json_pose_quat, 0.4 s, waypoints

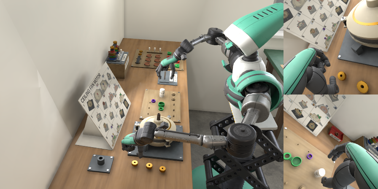R 442 -208 151, 0 1 -100, 100 1 0, 51, tips 15 14 124, 23 80 125, 6 80 125, -10 40 66, -22 39 60. L 555 371 63, -1 -1 -100, -70 72 0, 16, tips 17 -25 107, 17 -68 108, 6 -44 74, -10 -40 66, -22 -39 59. Base. Camera 455 1283 926, 7 -85 -52, -99 -10 3
{"right": {"position": [0.442, -0.208, 0.151], "rotation": [0.002, -0.704, -0.710, -0.002], "gripper": 0.051, "thumb": [0.015, 0.014, 0.124], "index": [0.023, 0.080, 0.125], "middle": [0.006, 0.080, 0.125], "ring": [-0.010, 0.040, 0.066], "little": [-0.022, 0.039, 0.060]}, "left": {"position": [0.555, 0.371, 0.063], "rotation": [0.005, 0.375, -0.927, 0.001], "gripper": 0.016, "thumb": [0.017, -0.025, 0.107], "index": [0.017, -0.068, 0.108], "middle": [0.006, -0.044, 0.074], "ring": [-0.010, -0.040, 0.066], "little": [-0.022, -0.039, 0.059]}, "base": [0.000, 0.000, 0.000]}

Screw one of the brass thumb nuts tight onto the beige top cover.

{"right": {"position": [0.442, -0.209, 0.151], "middle": [0.006, 0.079, 0.125], "little": [-0.022, 0.039, 0.059]}, "left": {"position": [0.555, 0.371, 0.058], "rotation": [0.001, 0.376, -0.927, 0.000], "little": [-0.021, -0.039, 0.059]}}
